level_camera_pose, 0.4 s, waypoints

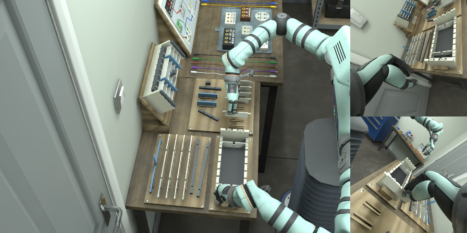R 142 1399 1196, -5 98 -19, -13 -19 -97, 0, tips 13 37 104, 18 45 105, 3 46 105. L 87 1334 753, 0 100 0, 67 0 -74, 18, tips 13 -24 105, 18 -54 105, 4 -55 105. Base. Camera 1523, -5 76 64, 100 6 0
R536850549495598481487481403000t500500500i500500500m500500500 L522833438500600500567500426018t500500500i500500500m500500500 B500500500

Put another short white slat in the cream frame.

R530850511492598481487480403000t507538472i497472482m502485492
